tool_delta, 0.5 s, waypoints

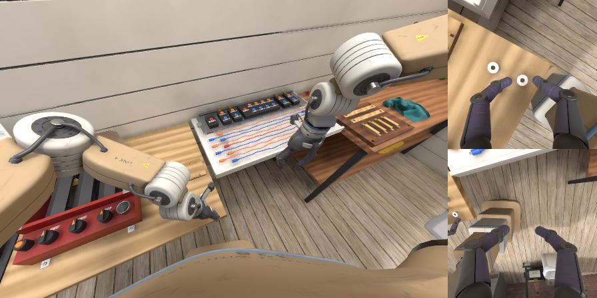R 220 407 272, 0 100 -1, 99 1 14, 45, tips 0 -31 146, 0 30 146. L -59 580 186, 21 94 27, 80 0 -60, 36, tips 0 26 146, 0 -26 147. Base. Camera 1455, 0 77 64, 100 0 0

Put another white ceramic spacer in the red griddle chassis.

R500500500500500500499t500500500i500500500 L492500518500500500501t500499501i500500500 B500500500
